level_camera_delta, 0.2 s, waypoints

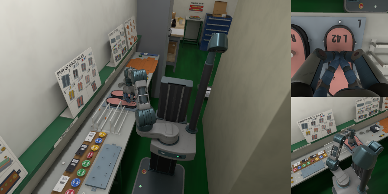R -98 938 1315, -1 100 0, -83 0 -56, 4, tips 0 -12 158, 12 0 159, 0 11 159, -12 0 159. Base. Camera 1855, 3 56 83, 100 -5 0

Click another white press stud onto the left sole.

R500500500500500500496t500507498i490500496m500490495r510500496 B500500500
